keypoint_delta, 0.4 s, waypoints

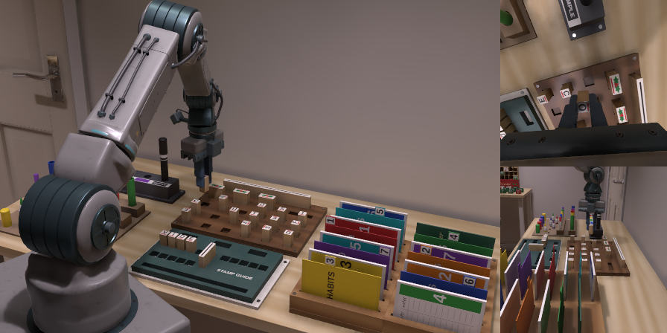R -110 642 1339, 0 100 0, 57 0 82, 17. Base. Camera 1532, 0 41 91, 100 -1 0

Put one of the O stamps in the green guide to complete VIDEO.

R502497437491499526508499472 B500500500
